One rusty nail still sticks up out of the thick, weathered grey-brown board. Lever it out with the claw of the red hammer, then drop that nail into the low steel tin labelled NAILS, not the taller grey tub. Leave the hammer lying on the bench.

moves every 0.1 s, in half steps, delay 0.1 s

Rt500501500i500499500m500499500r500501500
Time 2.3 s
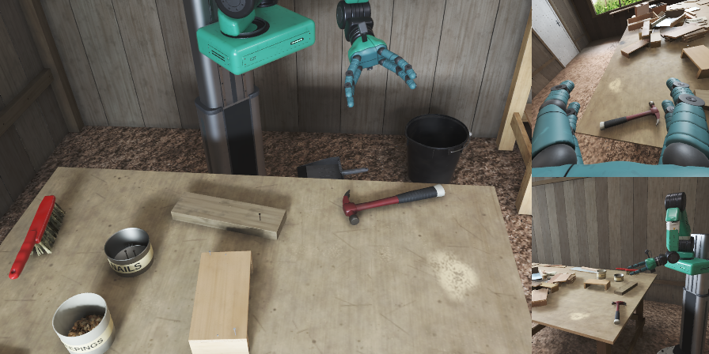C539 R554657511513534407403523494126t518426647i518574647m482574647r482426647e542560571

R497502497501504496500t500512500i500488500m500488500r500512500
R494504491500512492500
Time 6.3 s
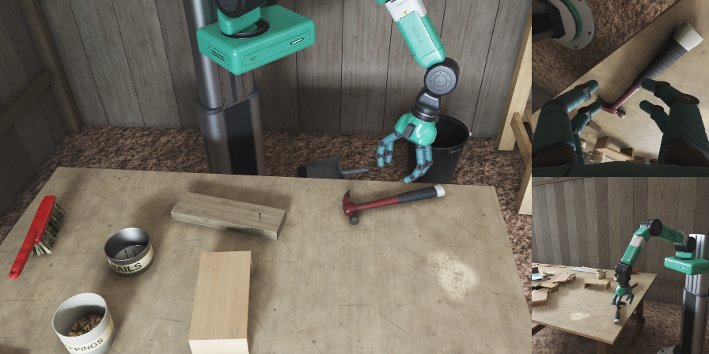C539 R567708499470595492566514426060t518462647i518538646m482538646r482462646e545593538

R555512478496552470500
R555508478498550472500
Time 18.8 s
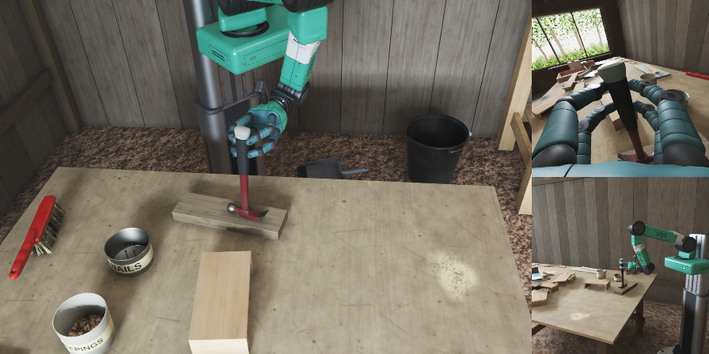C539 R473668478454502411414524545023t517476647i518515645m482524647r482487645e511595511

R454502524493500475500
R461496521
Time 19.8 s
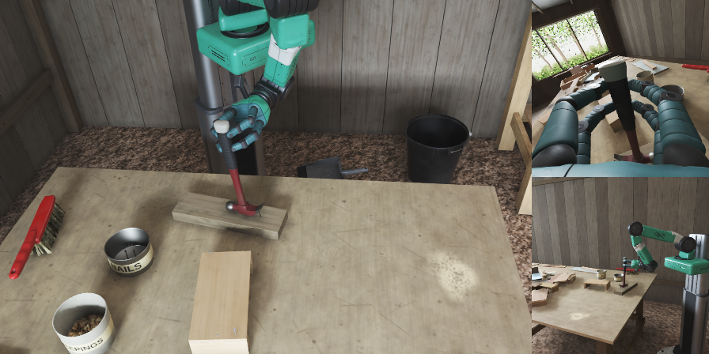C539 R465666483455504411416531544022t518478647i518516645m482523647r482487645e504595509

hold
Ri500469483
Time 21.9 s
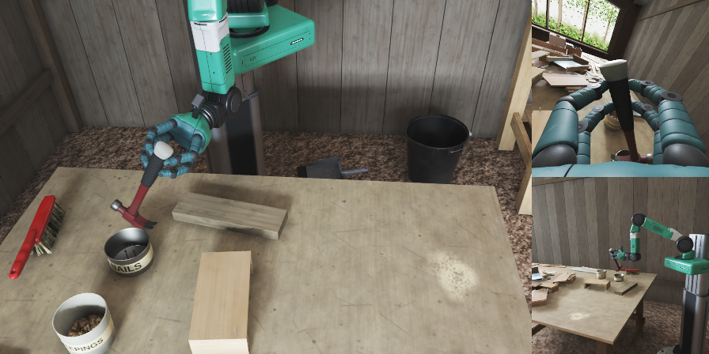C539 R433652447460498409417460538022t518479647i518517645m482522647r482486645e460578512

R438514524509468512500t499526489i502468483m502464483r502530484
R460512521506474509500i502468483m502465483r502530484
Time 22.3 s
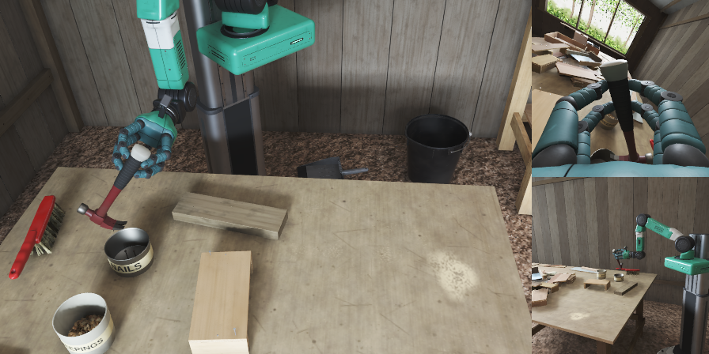C539 R421655451480502402414451516022t518479647i518517645m482521647r482485645e435579520

R499502504501492504500i502468482m502465483r502530483
Ri502468482m502465483r502530483
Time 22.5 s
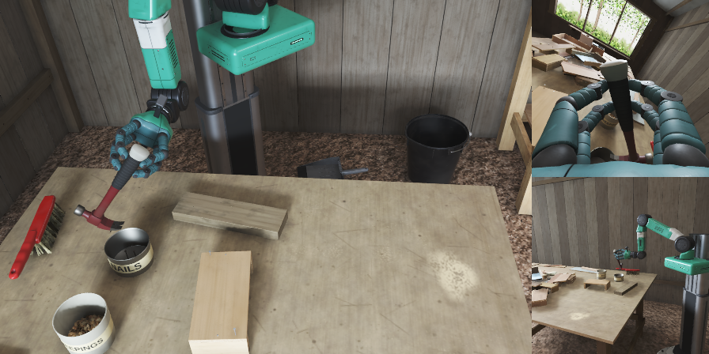C539 R420655452483502401414451514022t518479647i518517645m482521647r482485645e434579520

Ri502468482m502465483r502530483
R500498502501500504500i502468482m502465483r502530483
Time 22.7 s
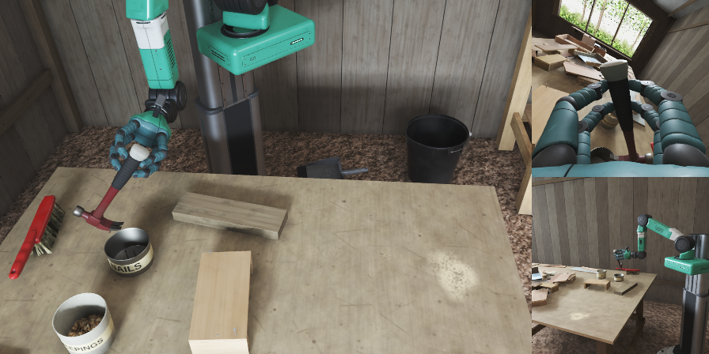C539 R420655452485502401414450512022t518479647i518517645m482521647r482485645e433579520

R500498502i502468482m502465483r502530483
Ri502468482m502465483r502530483
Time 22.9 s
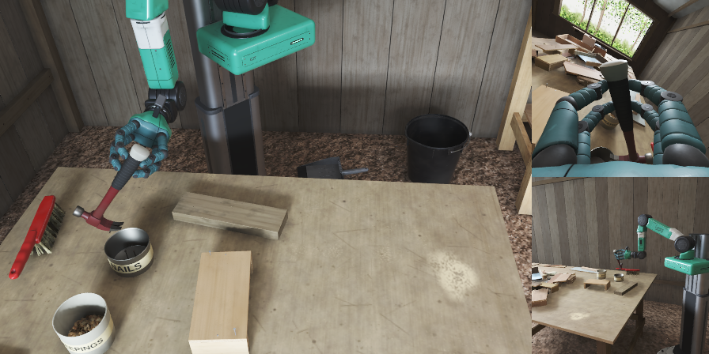C539 R420655452485502401414450512022t518479647i518517645m482521647r482485645e433579520

Ri502468482m502465483r502530483
R506510499501500506500i502468482m502465483r502530483
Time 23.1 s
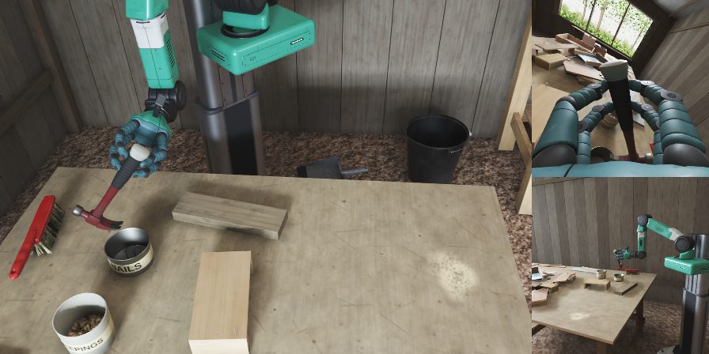C539 R420655452485502401414450512022t518479647i518517645m482521647r482485645e433579521

R514528497503500512500i502468482m502465483r502530483
R523550495502500520500i502468482m502465483r502530483
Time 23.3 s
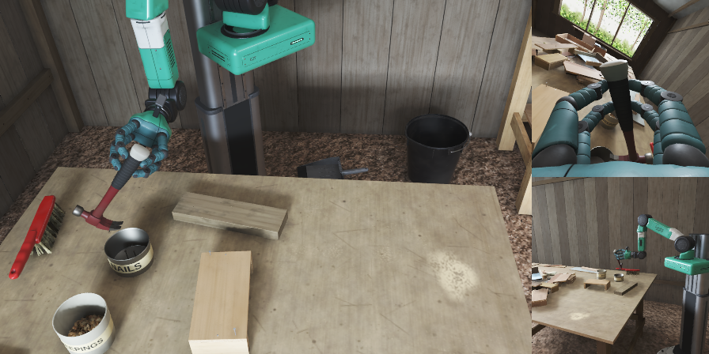C539 R421656452485502401415449512022t518479647i518517645m482521647r482485645e433580519

R531564493504500526500i502468482m503465483r502530483
R534566495503500532500t499525489i502468482m503465483r502530483
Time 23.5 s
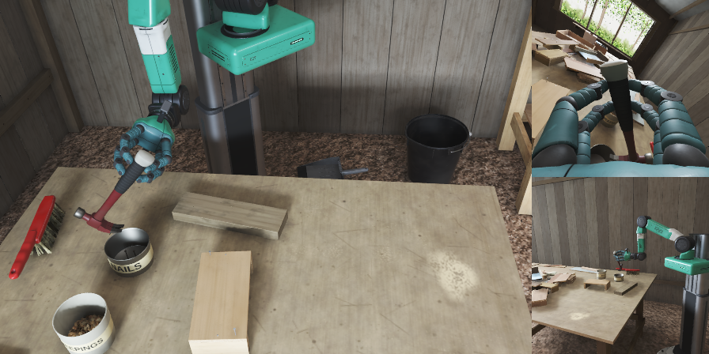C539 R423661451485502401418443511022t518479647i518517645m482521647r482485645e435586516

R534560497504500536500i503468482m503465483r503531483
R534556497505500540500i503468482m503466483r503531483
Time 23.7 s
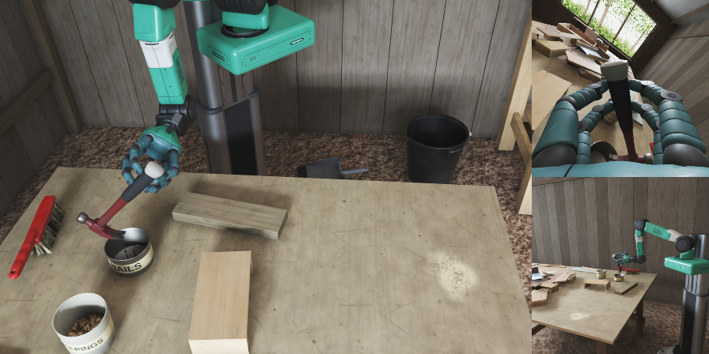C539 R425666451485502401422438511022t518479647i518517645m482521647r482485645e435589514

R538556496506500540500i503468482m503466484r503531483
R540554495505500540500i503468482m503466484r503530484
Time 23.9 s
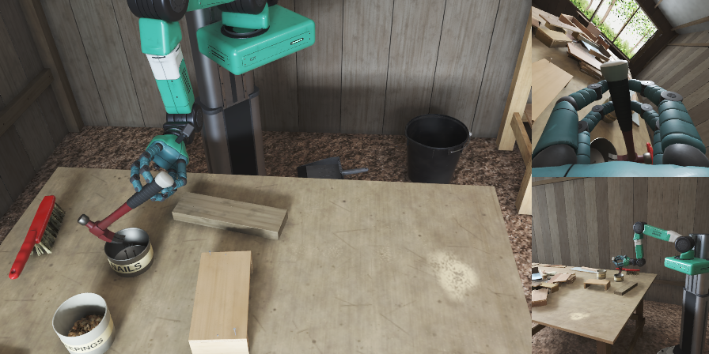C539 R429672451484502401430429510022t518479647i518517645m482521647r482485645e437595511

R542552495505500540500i503468482m503466483r503531483
R542550495505500542500i503468482m503467484r503531484
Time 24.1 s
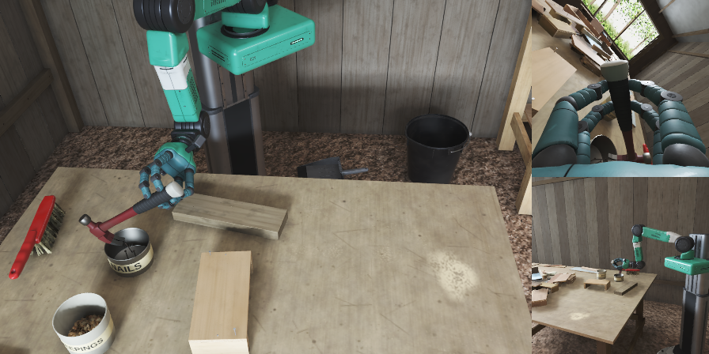C539 R433678450484501401442419508022t518479647i518517645m482520647r482484645e442603507

R540550495505500542500i503468482m503467484r503531484
R534550497505500540500i503468482m503467484r503531484
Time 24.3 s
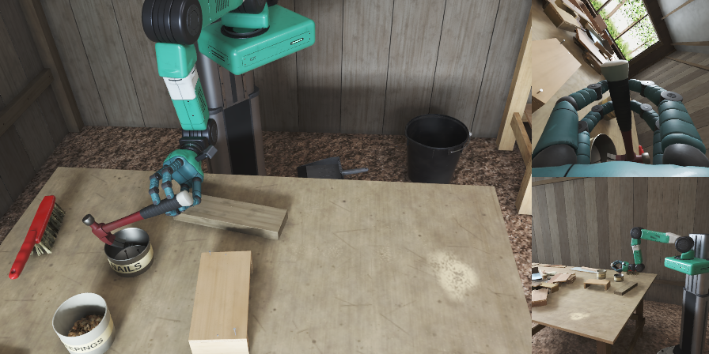C539 R436682450484501401450414507022t518479647i518517645m482520647r482484645e444606505

R528546496505500534500i503468482m503468484r503531483
R522538497504500530500i503468482m503468484r503531483
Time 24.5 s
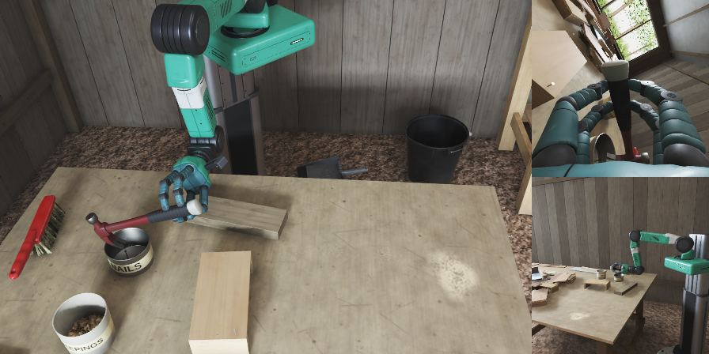C539 R440687449484501401461408506022t518479647i518517645m482520647r482484645e447611504

R518530498503500524500i503468482m503468484r503531483
R510520500502500518500i503468482m503468484r503532482
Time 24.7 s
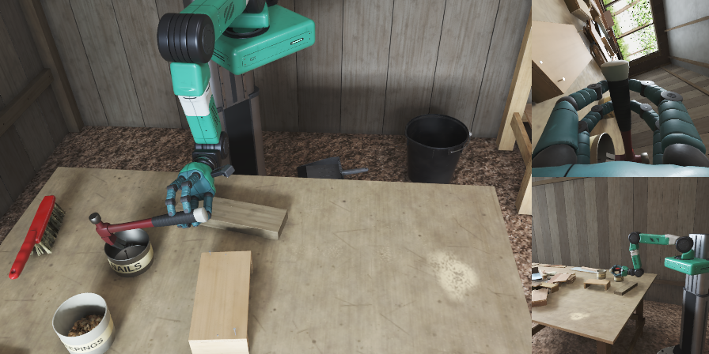C539 R442691449484501401469405504022t518479647i518517645m482520647r482484645e450615502

Rt500525490i503468482m503468484r503532483
Ri503468482m503468484r503531483
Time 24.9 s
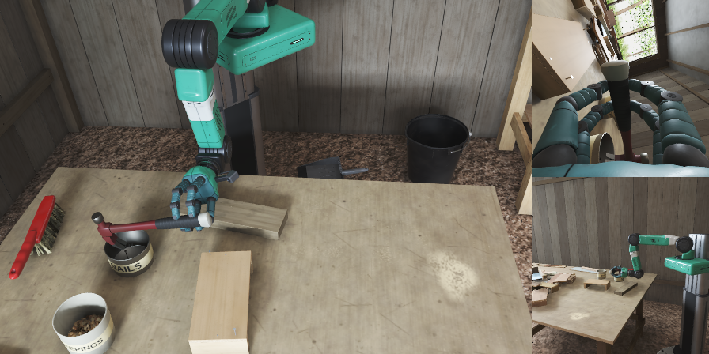C539 R443693449484500401474403504022t518479647i518517645m482520647r482484645e451618502

Ri503468483m503468485r503532483
Ri503469483m503468485r503531483
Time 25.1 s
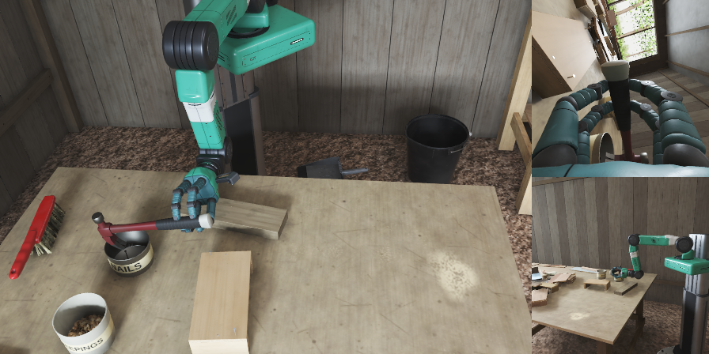C539 R443693449484500401475403504022t518479647i518517645m482519647r482484645e451618502

R500494500i503468483m503469485r503531483
R500480502i503468483m503469485r503532483
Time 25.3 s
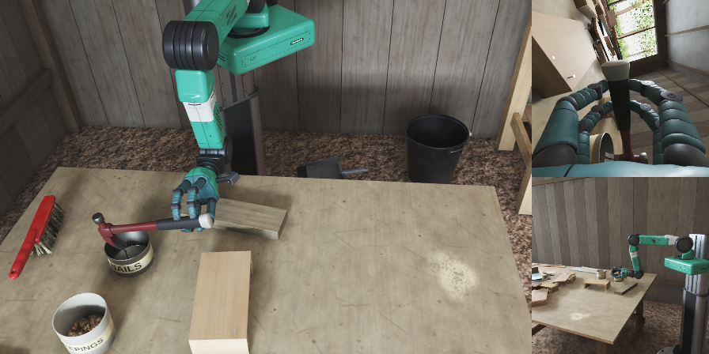C539 R443693449484500401475403504022t518479647i518517645m482519647r482483645e451618502

R507466503i503468483m504469485r503532483
R526454505503496503500t499524490i503468483m504469485r503532483
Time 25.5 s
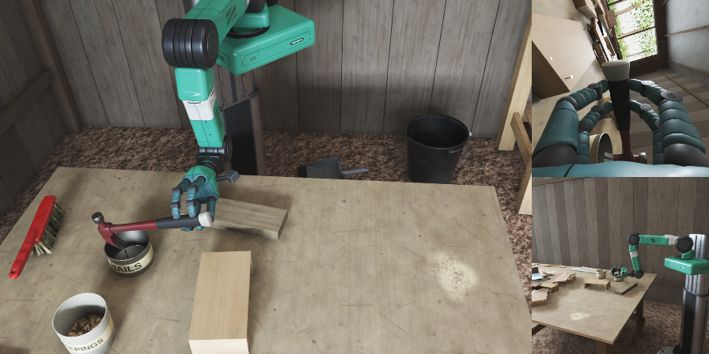C539 R443691449484501401475403504022t518479647i518517645m482519647r482483645e451617502

R549450510507492503500i503468482m504469485r503532482
R579454516513486501500i503468482m504469485r504532482
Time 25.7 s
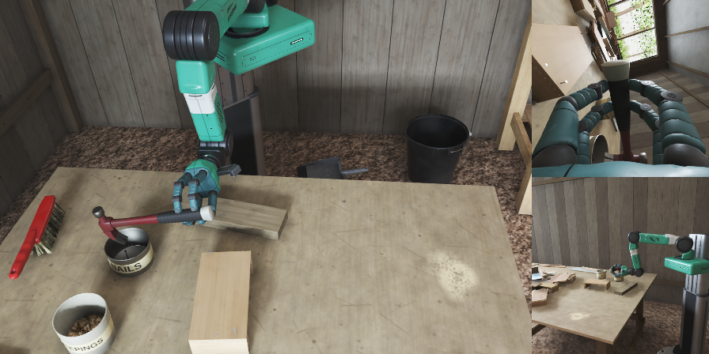C539 R447686449486502401475403501022t518479647i518517645m482519647r482483645e454610502

R598462520517482502500i504468482m504469485r504533482
R613474523519478502500i504468482m504469485r504532483
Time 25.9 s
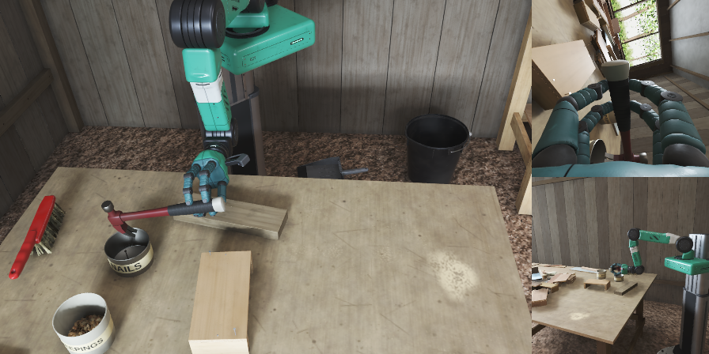C539 R456683451491507401474403495022t518479647i518517645m482519647r482483645e460603502

R618482526521476504500i504468482m504469485r504532483
R618492528519474504500i504468482m504469485r504533482
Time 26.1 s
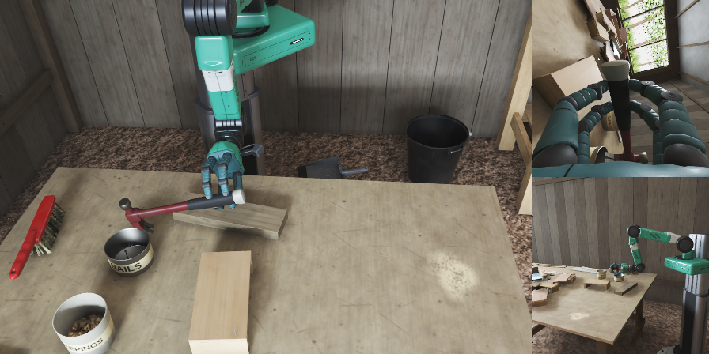C539 R464681453497512401475404489022t518479647i518517645m482519647r482483645e463600503

R618496528517474504500i504468482m504469485r504532482
R620506527515474505500i504468482m504469485r504532482
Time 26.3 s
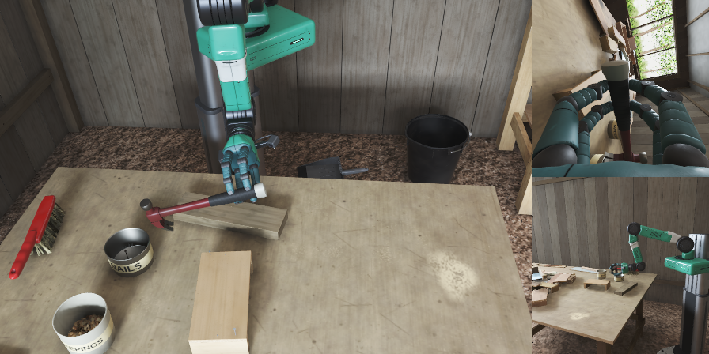C539 R476681455505518402476405481022t518479647i518517645m482519647r482484645e470595504

R620510527515474505500i504468482m504469485r504532482
R618518528516474507500t499524490i504468482m504469485r504533481
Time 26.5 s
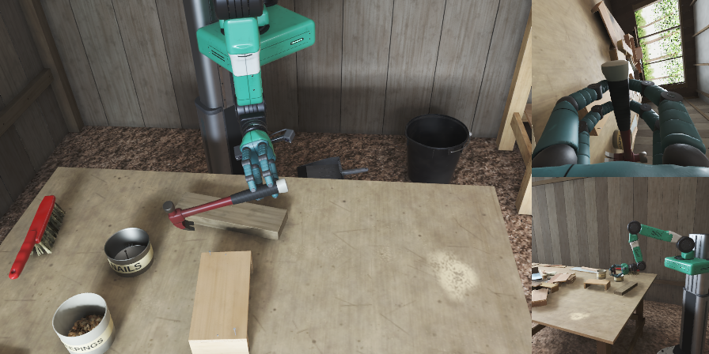C539 R490682458515525404479406472022t518479647i518517645m482519647r482483645e482592505

R617520528514474507500i504468482m504470485r504533482
R614526527512474508500i504468482m504469485r504533481
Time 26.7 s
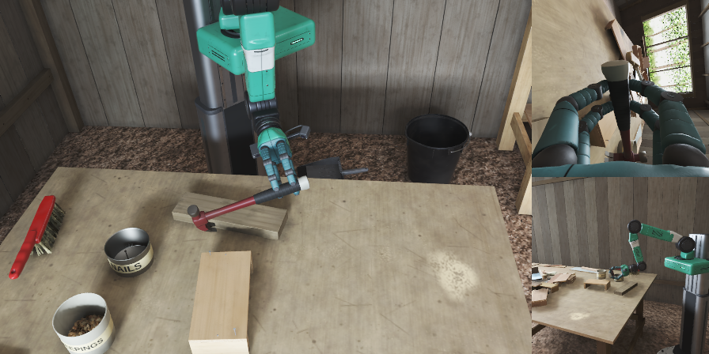C539 R498684460521529406482407468022t518479647i518517645m482519647r482483645e486591506

R614532527510474508500i504468482m504469485r504533481
R612538525510474508500i504468482m504469485r504533481
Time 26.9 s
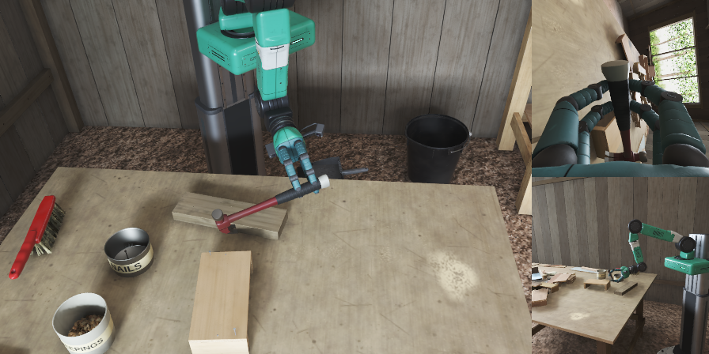C539 R512687463529533410487409462022t518479647i518517645m482519647r482483645e497592508

R612544525510474508500i504468482m504470485r504533481
R607552522510476508500i504468482m505470485r504533481
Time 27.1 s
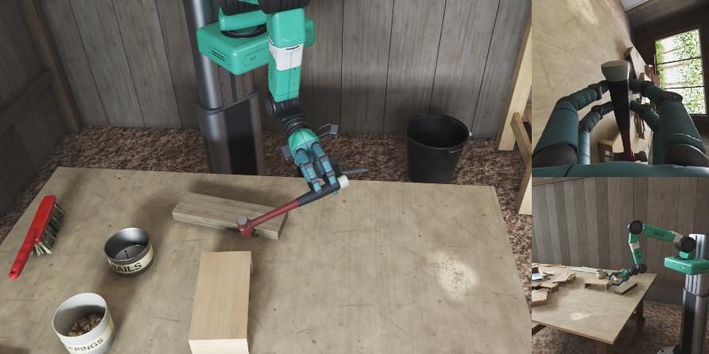C539 R520690465535536413491409459022t518479647i518517645m482519647r482483645e500592508

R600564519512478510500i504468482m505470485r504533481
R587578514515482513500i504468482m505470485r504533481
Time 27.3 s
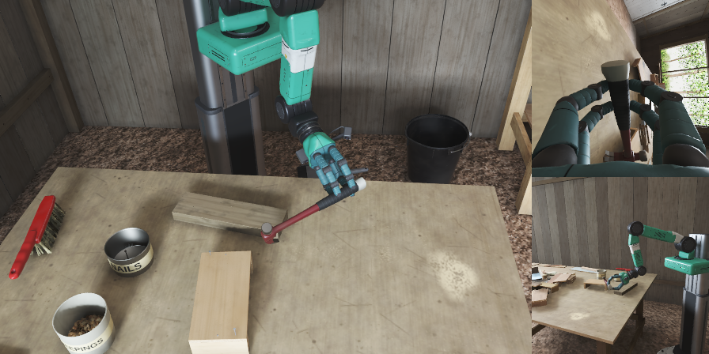C539 R533697467541541419497411454022t517479647i518517645m482519647r482484645e510596511

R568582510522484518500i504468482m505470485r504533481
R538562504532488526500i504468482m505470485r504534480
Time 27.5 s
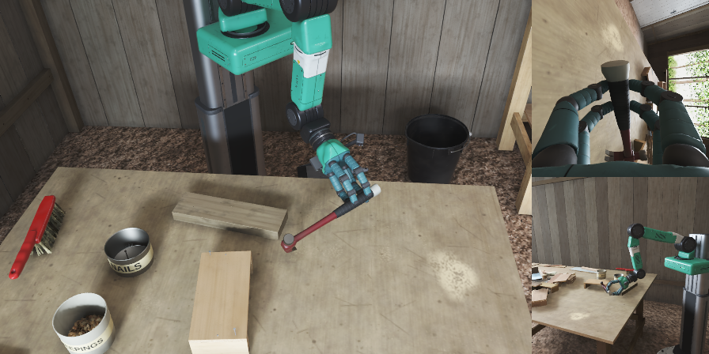C539 R539703468543546422501413450022t517479647i518517645m482519647r482484645e513598511

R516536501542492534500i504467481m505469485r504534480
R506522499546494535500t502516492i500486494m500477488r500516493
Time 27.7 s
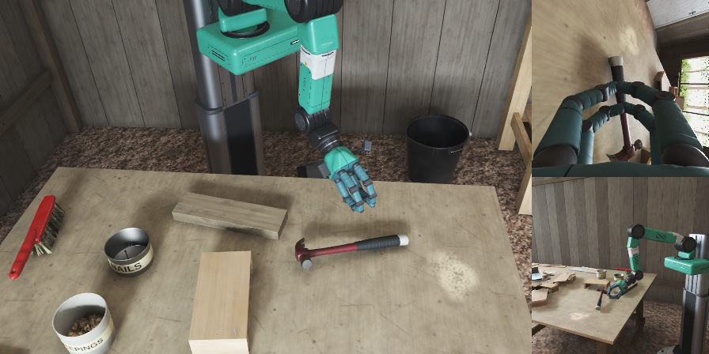C539 R542710469541561432513422438000t517492643i518501638m482508642r482498639e515596513

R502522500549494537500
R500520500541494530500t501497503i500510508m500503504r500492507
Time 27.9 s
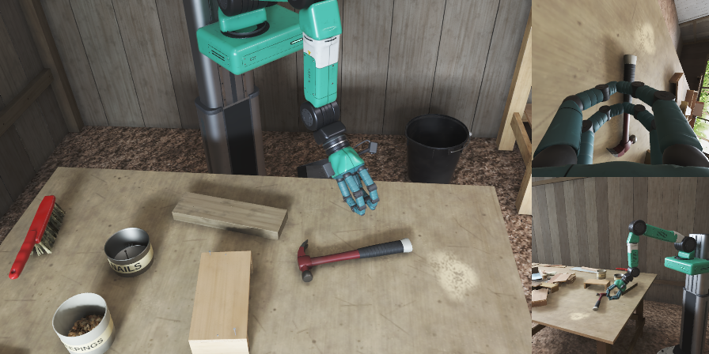C539 R542712469535574443522434428000t518492643i518502639m482507643r482497640e515591515

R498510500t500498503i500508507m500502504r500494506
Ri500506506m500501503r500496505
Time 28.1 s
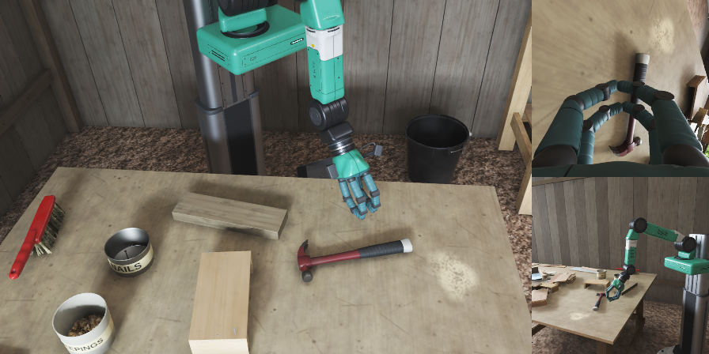C539 R542714469530582451528444422001t518490645i518507644m482509646r482493645e515589516

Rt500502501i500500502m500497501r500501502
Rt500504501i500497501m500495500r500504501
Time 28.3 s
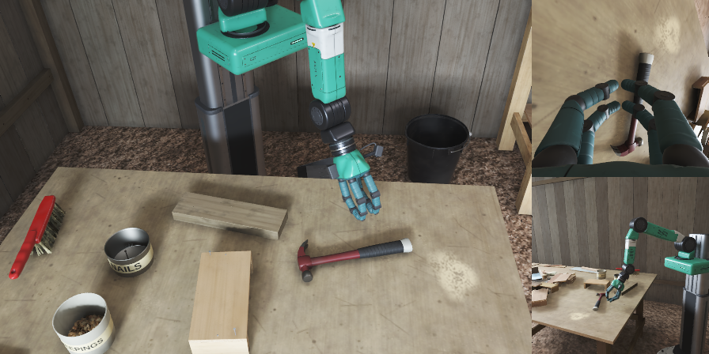C539 R542714469529582451528444422002t518491646i518509646m482509647r482492647e515589516

R500496500t500490500i500511500m500511500r500488500
R500482500498500498500t500479500i500523500m500523500r500476500
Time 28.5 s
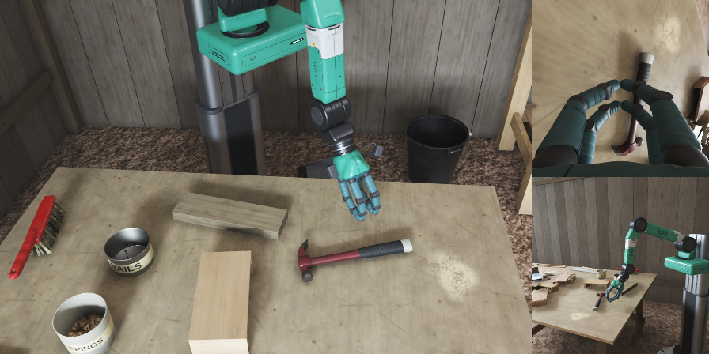C539 R542714469529582452528444422000t518492647i518508647m482508647r482493647e515589516

R498464502t500479500
R497446507493500495500
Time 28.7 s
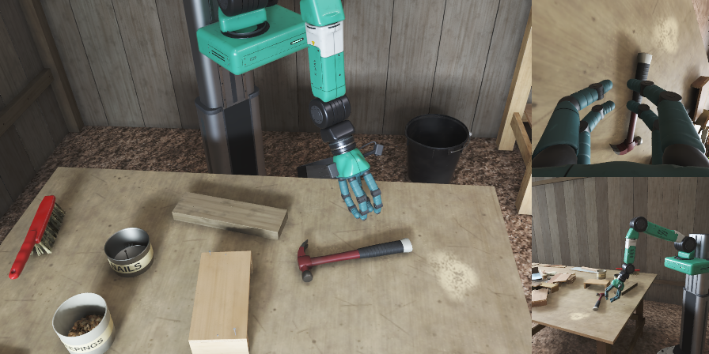C539 R542711469530582451527443422036t518474647i518526647m482525647r482475647e515586517

R494428511490500494500
R490414521488500492500
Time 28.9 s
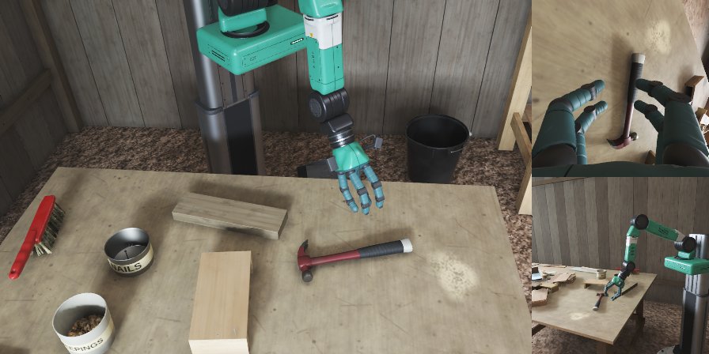C539 R541705470531580448526441424045t518470647i518530647m482530647r482470647e513581519

R485408526488500492500
R484418528490500494500
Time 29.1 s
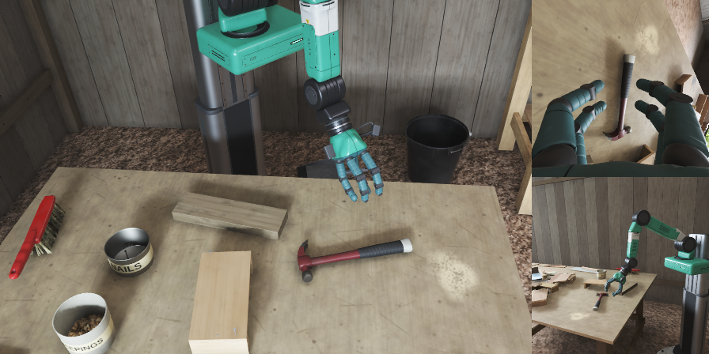C539 R541698472533578446525438426045t518469647i518531647m482530647r482469647e512578520

R485434526493502495500
R488454521
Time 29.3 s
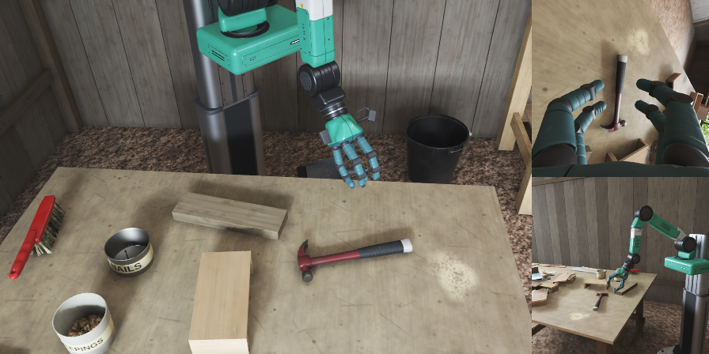C539 R539691474534575444524435428045t518469647i518531647m482530647r482469647e510571524

R493470516
R496484509
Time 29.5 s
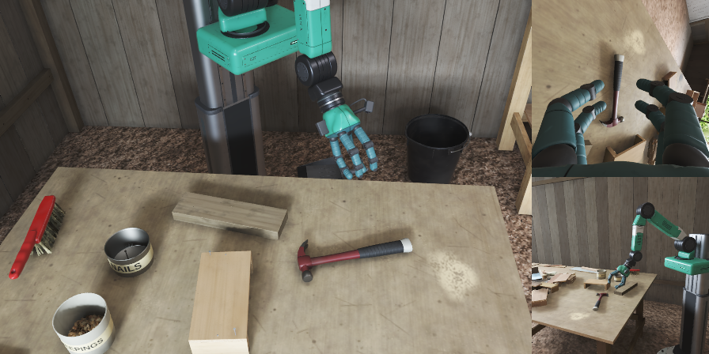C539 R538686477534574443523434428045t518469647i518531647m482530647r482469647e509565527

hold
hold
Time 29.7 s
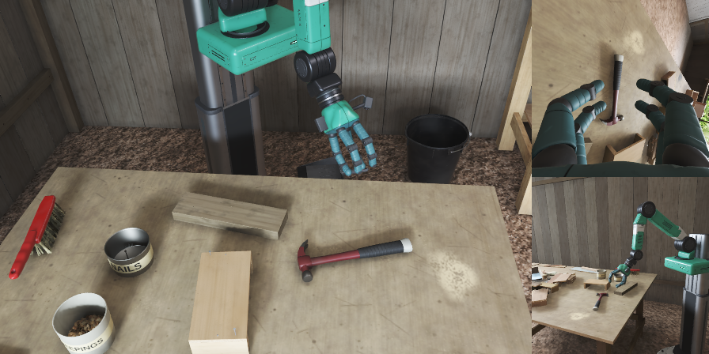C539 R538685477534574443523434428045t518469647i518531647m482530647r482469647e509565528

hold
hold
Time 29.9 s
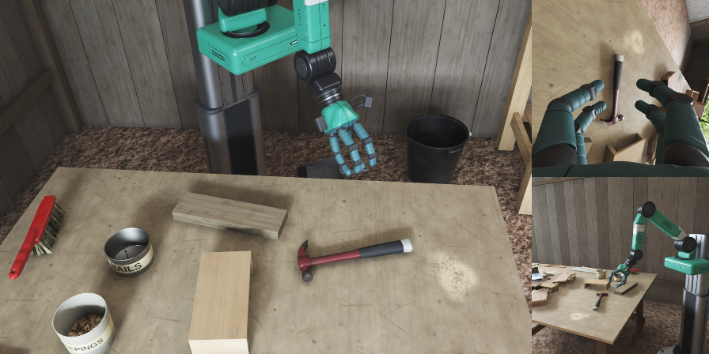C539 R538685477534574443523434428045t518469647i518531647m482530647r482469647e508565528

hold
hold
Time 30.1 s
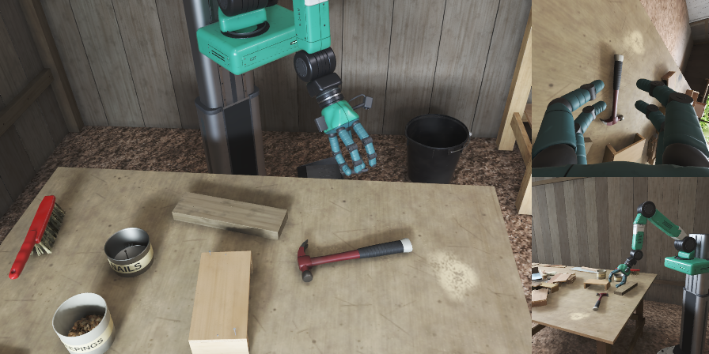C539 R538685477534574443523434428045t518469647i518531647m482530647r482469647e508565528

hold
hold
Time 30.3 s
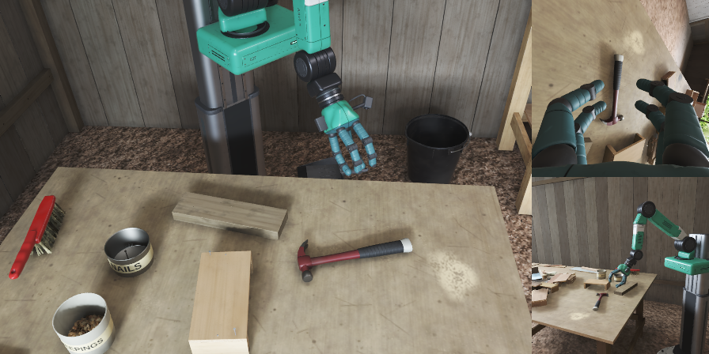C539 R538685477534574443523434428045t518469647i518531647m482530647r482469647e508565528

hold
hold
